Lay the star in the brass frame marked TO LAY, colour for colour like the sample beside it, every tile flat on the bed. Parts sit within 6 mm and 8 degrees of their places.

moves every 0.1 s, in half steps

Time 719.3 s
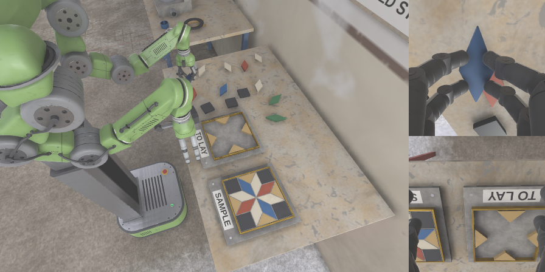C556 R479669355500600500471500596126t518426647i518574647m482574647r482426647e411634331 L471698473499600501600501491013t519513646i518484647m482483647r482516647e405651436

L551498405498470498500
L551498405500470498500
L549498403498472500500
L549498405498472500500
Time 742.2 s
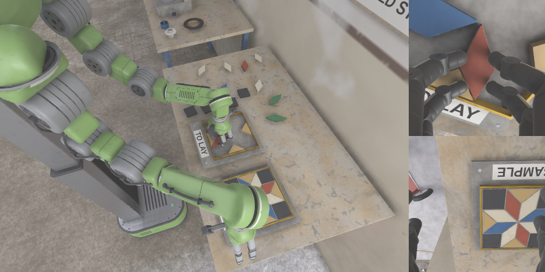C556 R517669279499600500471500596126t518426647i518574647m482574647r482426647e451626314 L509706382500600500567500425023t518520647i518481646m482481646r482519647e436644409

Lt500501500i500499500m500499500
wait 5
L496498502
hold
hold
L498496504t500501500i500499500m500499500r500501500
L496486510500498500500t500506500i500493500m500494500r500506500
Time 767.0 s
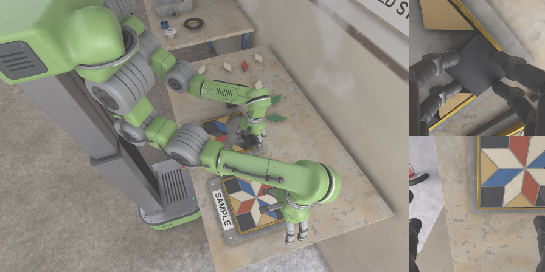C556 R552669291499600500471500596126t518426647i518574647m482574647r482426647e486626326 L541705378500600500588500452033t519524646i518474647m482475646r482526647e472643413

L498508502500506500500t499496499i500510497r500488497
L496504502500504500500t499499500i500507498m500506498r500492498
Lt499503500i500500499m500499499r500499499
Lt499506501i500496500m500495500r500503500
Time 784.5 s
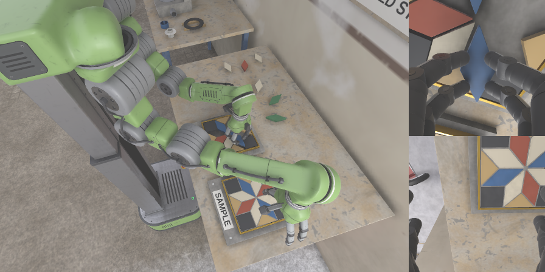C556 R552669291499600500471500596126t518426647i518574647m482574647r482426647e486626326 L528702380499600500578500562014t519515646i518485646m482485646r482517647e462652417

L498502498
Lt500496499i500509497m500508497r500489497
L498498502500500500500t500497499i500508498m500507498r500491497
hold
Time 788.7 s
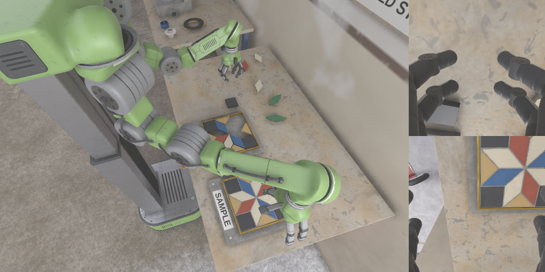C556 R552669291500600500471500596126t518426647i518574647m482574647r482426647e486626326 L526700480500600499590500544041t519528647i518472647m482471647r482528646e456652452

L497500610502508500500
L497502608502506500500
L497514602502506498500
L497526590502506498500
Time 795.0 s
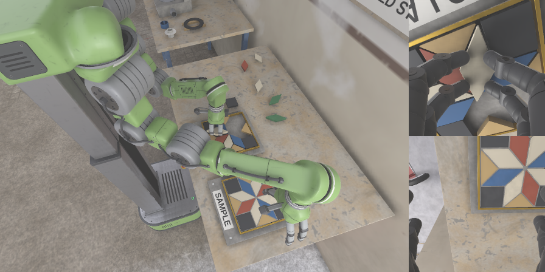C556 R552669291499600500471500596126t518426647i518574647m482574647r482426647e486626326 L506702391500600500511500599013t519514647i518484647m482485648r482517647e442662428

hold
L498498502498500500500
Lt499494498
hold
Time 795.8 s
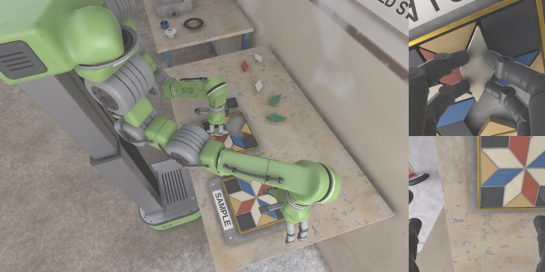C556 R552669291499600500471500596126t518426647i518574647m482574647r482426647e486626326 L507703391500600500512500599013t519514647i518485647m482485647r482517647e442662428

L498510502
L498510500
L498510500498498500500
L498510502498494500500
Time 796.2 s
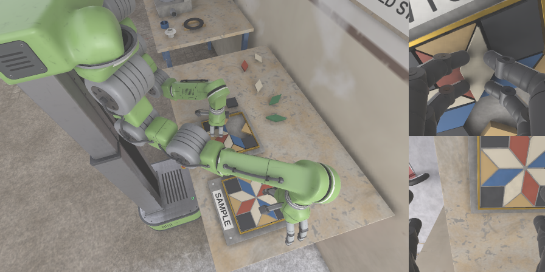C556 R552669291499600500471500596126t518426647i518574647m482574647r482426647e486626326 L507705391500600500511500599013t519514647i518485647m482485647r482517647e442663428

L498506502500492500500t500495498i500508497m500508497r500491497
Lt500500499i500503498m500503498r500496498
L496500502t499504500i500498499m500497499r500501499
Lt499506500i500496500m500496499r500502499
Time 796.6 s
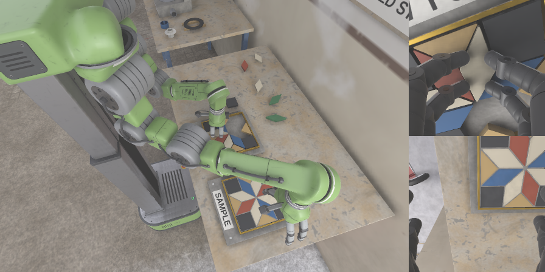C556 R552669291499600500471500596126t518426647i518574647m482574647r482426647e486626326 L507706391500600500508500600016t519516646i518484646m482484646r482517647e442663428

Li500495500m500495499r500502499
Li500497500m500497500r500502500
hold
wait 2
L502486508500502500500t500503500i500496500m500496500r500504500
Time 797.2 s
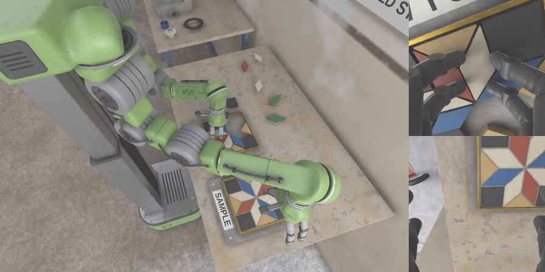C556 R552669291499600500471500596126t518426647i518574647m482574647r482426647e486626326 L507706392500600500508500600023t518520647i518481646m482480646r482519646e442663428

L506474522500506500500t500509500i500491500m500491500r500510500
L517470546500512498500t500514500i500486500m500486500r500515500
L525474570500518498500t500514500i500485500m500485500r500515500
L531484586500522500500
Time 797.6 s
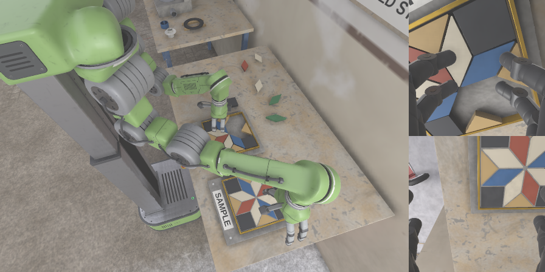C556 R552669291499600500471500596126t518426647i518574647m482574647r482426647e486626326 L510701400501600500517500599049t518533647i518468646m482468647r482532646e442662430

L535494594500524500500
L535498596502524500500m500498500
L535498596502524500500
L535500594502524500500
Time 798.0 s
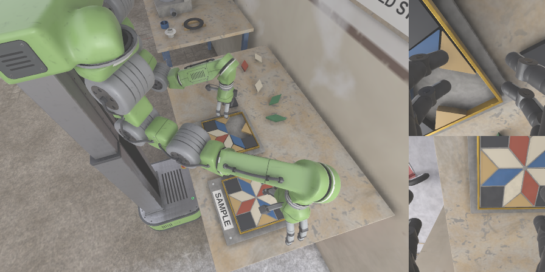C556 R552669291499600500471500596126t518426647i518574647m482574647r482426647e486626326 L518700421500600499534501594058t518537647i518463646m482463646r482537646e445660434

L535504592502524498500
L533516586502522498500
L527528574502518498500
L517532548500512498500
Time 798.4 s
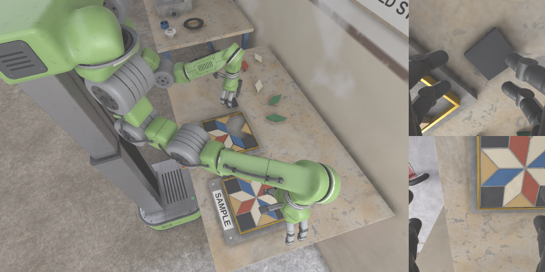C556 R552669291500600500471500596126t518426647i518574647m482574647r482426647e486626326 L525703439500600500549500587058t518537647i518463646m482463646r482537646e450659439

L506530524500506500500
L500518508
hold
hold
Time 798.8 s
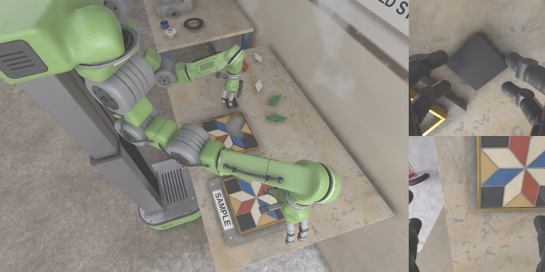C556 R552669291499600500471500596126t518426647i518574647m482574647r482426647e486626326 L526708442500600500551500586058t518537647i518463646m482463646r482537646e450660439

hold
L498508502t500498500i500503500m500503500r500497500
L498516504500502498500t500497500i500504500m500504500r500496500
L498516502t500493499i500510499m500510499r500490499
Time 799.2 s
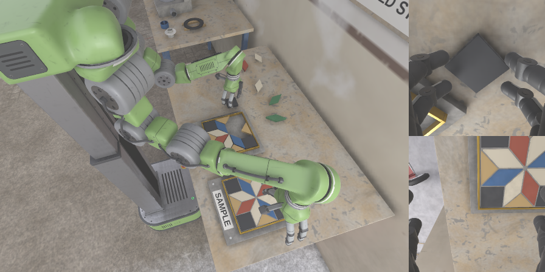C556 R552669291499600500471500596126t518426647i518574647m482574647r482426647e486626326 L526709442500600500552500586055t518535647i518464646m482465646r482535646e450660439

L496510502t500497500i500504500m500503500r500497500
L498504500t500497500i500504500m500504500r500496500
Lt500500501i500498501m500498501r500502501
hold
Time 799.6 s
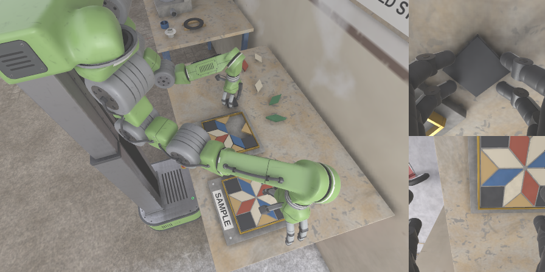C556 R552669291499600500471500596126t518426647i518574647m482574647r482426647e486626326 L526711442501600500552500586047t518532647i518469647m482468647r482532647e450661439

Lt500497500i500502500m500502500r500498500
Lt500492500i500509500m500509500r500491500
Lt500487500i500512500m500512500r500488500
Lt500499500i500502500m500505500r500495500
L496502502t500493498i500508498m500507498r500494498
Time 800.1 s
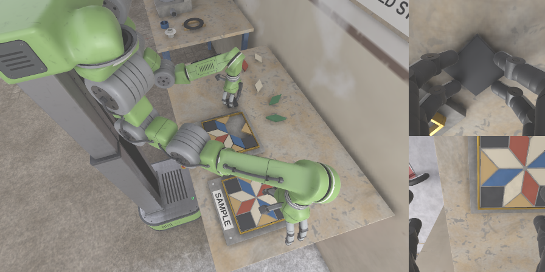C556 R552669291500600500471500596126t518426647i518574647m482574647r482426647e486626326 L526710442501600500552499586036t518524648i518473647m482475647r482525647e450661439

Lt500492497i500513496m500512496r500489496
hold
hold
L498488498
L500470492
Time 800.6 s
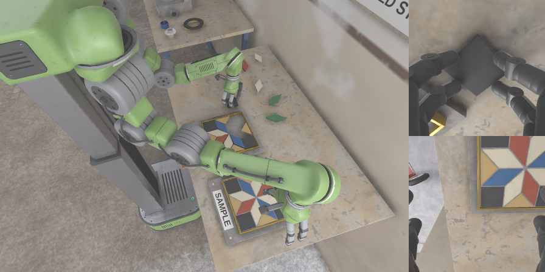C556 R552669291499600500471500596126t518426647i518574647m482574647r482426647e486626326 L526710442501600500552500586035t519524647i518473647m482475647r482525647e450661439

L504452472500498500500t500493498i500511497m500510497r500490497
L505444448t500494499i500510498m500508498r500492498
L511456422500496500500t500494498i500511497m500509497r500491497
L515476408500496502500t500493498i500512497m500510497r500490497
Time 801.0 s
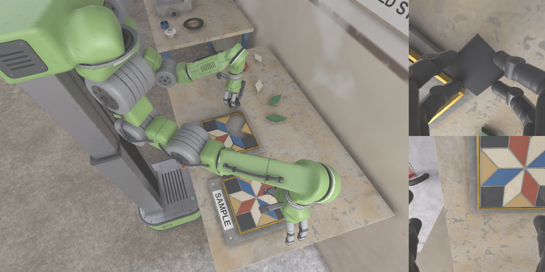C556 R552669291499600500471500596126t518426647i518574647m482574647r482426647e486626326 L528700431501600500550499586035t519524647i518474647m482475647r482525647e453658436

L515494408500496502500t499492498i500513497m500511497r500488497
L513504420
L507512444498498500500
L504514466i500513496
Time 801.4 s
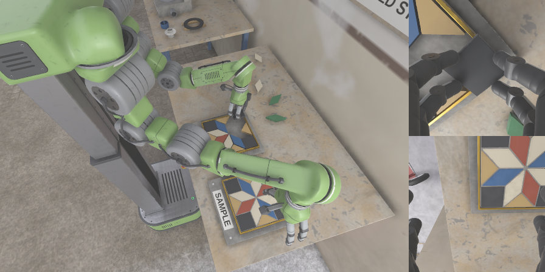C556 R552669291499600500471500596126t518426647i518574647m482574647r482426647e486626326 L531701414499600501548500588034t519524647i518474647m482475647r482525647e458656430

L500508486
hold
hold
hold
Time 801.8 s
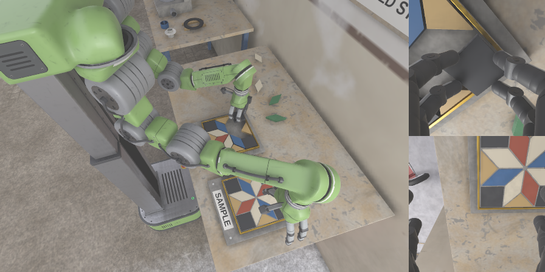C556 R552669291499600500471500596126t518426647i518574647m482574647r482426647e486626326 L532702412499600500548500588034t519524647i518474647m482475647r482525647e459656430

hold
L498500500
L500502498500500498500
L500506500
L498508502
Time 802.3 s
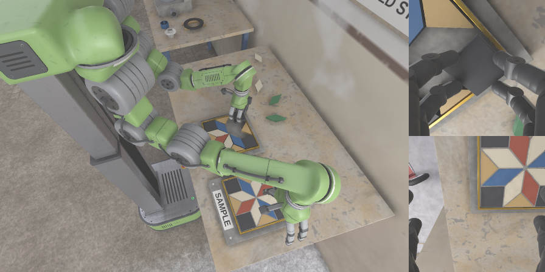C556 R552669291499600500471500596126t518426647i518574647m482574647r482426647e486626326 L532703412500600500548500588034t519524647i518474647m482475647r482525647e459657430

L496510502
L498510500
L498510500498504498500t499492497
L498506502500506500500t499494498i500511497m500510497r500490497
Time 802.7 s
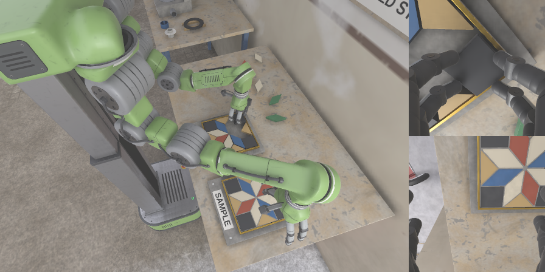C556 R552669291499600500471500596126t518426647i518574647m482574647r482426647e486626326 L532706412500600500549500587034t519524647i518474647m482475647r482525647e458657430

L496502502500504500500t499498498i500505498m500504498r500496498
Lt499503500i500500499m500498500r500501500
Lt499504500i500498500m500496500r500503500
L498498502t499504500i500497500m500495500r500503500
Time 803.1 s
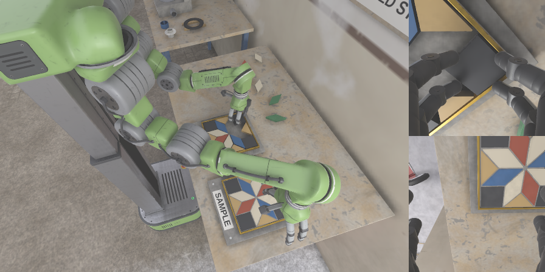C556 R552669291499600500471500596126t518426647i518574647m482574647r482426647e486626326 L532706412500600500551500586037t518526646i518474646m482474646r482526647e458658430

Lt500503500m500497500
Lt500501500i500499500
hold
hold
L498488500
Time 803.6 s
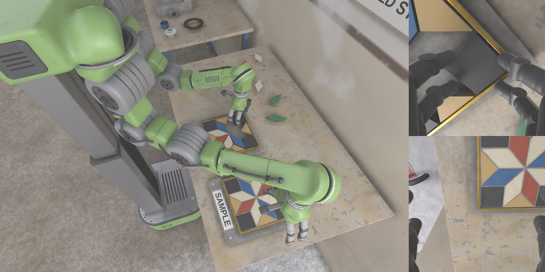C556 R552669291499600500471500596126t518426647i518574647m482574647r482426647e486626326 L532706412500600500551500586042t518529646i518471647m482472646r482529647e458658430

L498476500
L498464502
L498456502
L496462502
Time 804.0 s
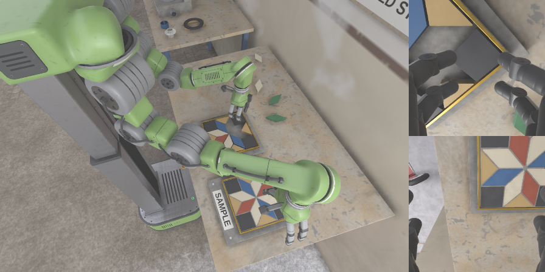C556 R552669291499600500471500596126t518426647i518574647m482574647r482426647e486626326 L532698412501600500551500586041t518529646i518471647m482472646r482529647e459656430

L496474500
L498486502
hold
L498498502
hold
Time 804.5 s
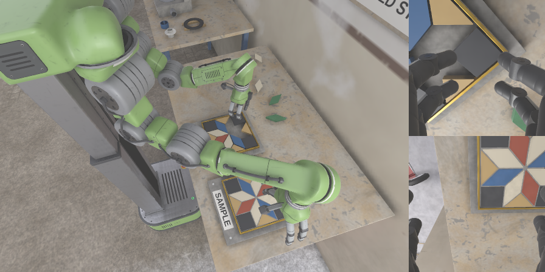C556 R552669291499600500471500596126t518426647i518574647m482574647r482426647e486626326 L532696412500600500551500586041t518529646i518471647m482472646r482529647e460655429

hold
hold
hold
L496498502
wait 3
B503501500
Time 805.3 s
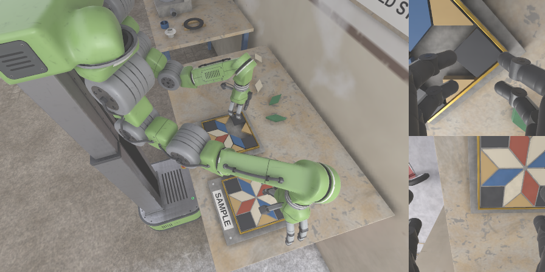C556 R552669291499600500471500596126t518426647i518574647m482574647r482426647e486626326 L532696412500600500551500586041t518529646i518471647m482472646r482529647e459655430

B512506500
B525511500
L504502508500500502500 B536517500
B543520501
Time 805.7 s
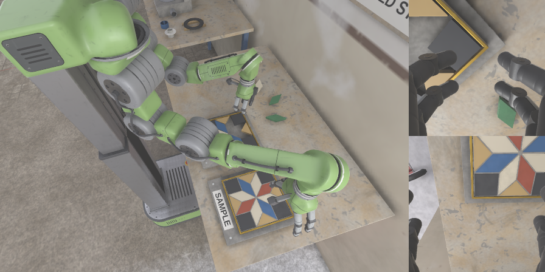C556 R560669299500600501471499596126t518426647i518574647m482574647r482426647e493626333 L540695420500600501551499586041t518529646i518471647m482472646r482529647e467655436

B546521501
B544520500
B537517500
B527513500
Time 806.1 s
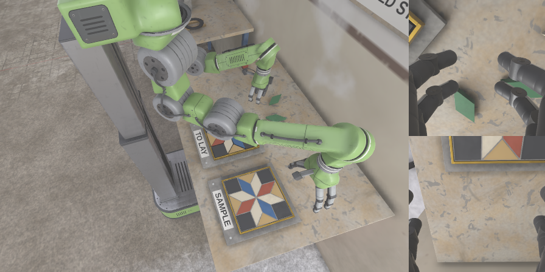C556 R577669314499600500471500596126t518426647i518574647m482574647r482426647e509626346 L557696434499600500550501586041t518529646i518471647m482472646r482529647e483654450

B515507500
hold
hold
hold
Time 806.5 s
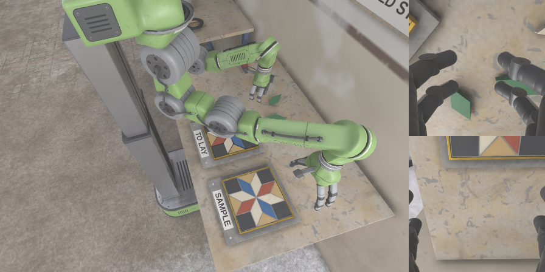C556 R577669314500600500471500596126t518426647i518574647m482574647r482426647e511626349 L557695435500600500551500586041t518529646i518471647m482472646r482529647e485655452

hold
hold
hold
hold
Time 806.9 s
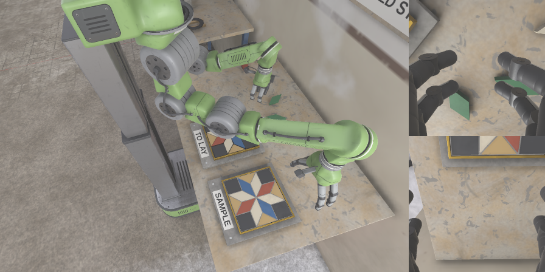C556 R578669314499600500471500596126t518426647i518574647m482574647r482426647e512626349 L558696435499600500550500586041t518529646i518471647m482472646r482529647e486654453

hold
hold
hold
L500500518500504500500
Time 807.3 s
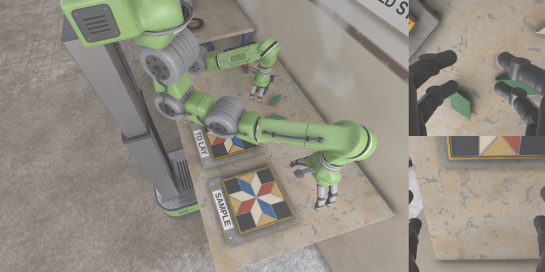C556 R577669314500600500471500596126t518426647i518574647m482574647r482426647e512626349 L558696435500600500551500586041t518529646i518471647m482472646r482529647e486654453

L504502540500508500500
L509504566500514500500
L511506586500518500500
L511506598500520500500
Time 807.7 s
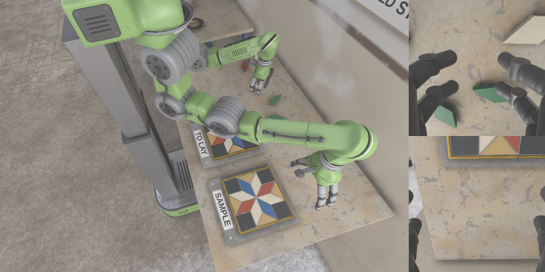C556 R578669314499600500471500596126t518426647i518574647m482574647r482426647e512626349 L560697450499600500560500580041t518529646i518471647m482472646r482529647e486654457

L513506600500520500500
L513506602500522498500
L513506604502522498500
L513508604502522500500
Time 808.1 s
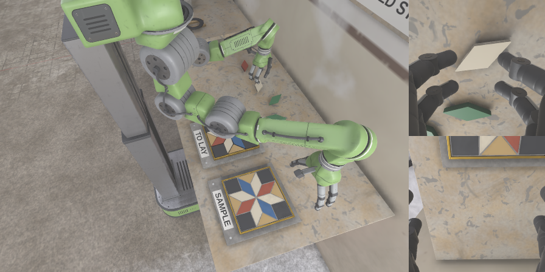C556 R578669314500600500471500596126t518426647i518574647m482574647r482426647e512626349 L563699472500600500572500569041t518529646i518471647m482472646r482529647e488653464

L515508604500522500500
L513508604500522498500
L513508602502522498500
L513510602502522498500
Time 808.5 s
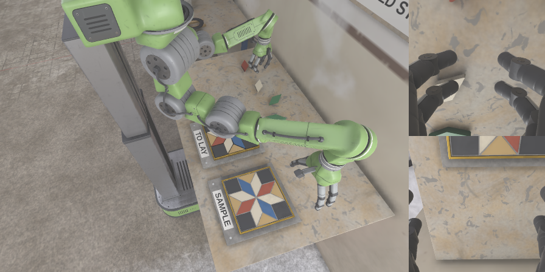C556 R578669314500600500471500596126t518426647i518574647m482574647r482426647e512626349 L566701494500600500583500556041t518529646i518471647m482472646r482529647e492650473

L513510602502522498500
L513510602502522500500
L513512602502522500500
L513514596500520498500
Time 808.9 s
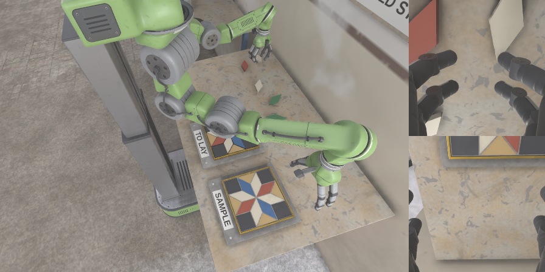C556 R578669314500600500471500596126t518426647i518574647m482574647r482426647e512626349 L569704516499600500591501542041t518529646i518471647m482472646r482529647e498645483

L511516586500518498500
L507516564502514498500
L502516540502508498500
L500510516
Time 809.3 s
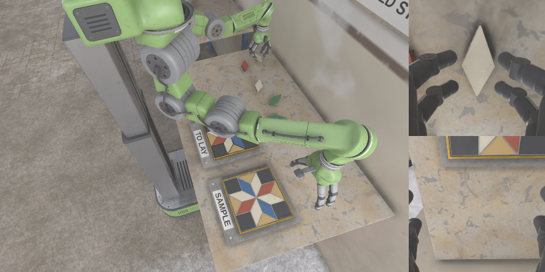C556 R578669314500600500471500596126t518426647i518574647m482574647r482426647e512626349 L571708529500600499594500534041t518529646i518471647m482472646r482529647e503639491

hold
L498498498
hold
hold
hold
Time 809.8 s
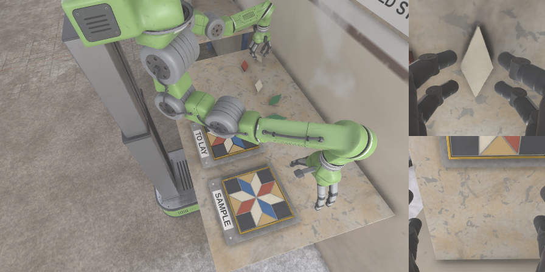C556 R578669314499600500471500596126t518426647i518574647m482574647r482426647e512626349 L571708529500600500594500534041t518529646i518471647m482472646r482529647e503639491

L498508498500502500500t500499500i500502500m500501500r500498500
L498516498t500495499i500507499m500507499r500493499
L498516498t500498500i500502500m500502500r500498500
L498510498t500496500i500504500m500504500r500496500
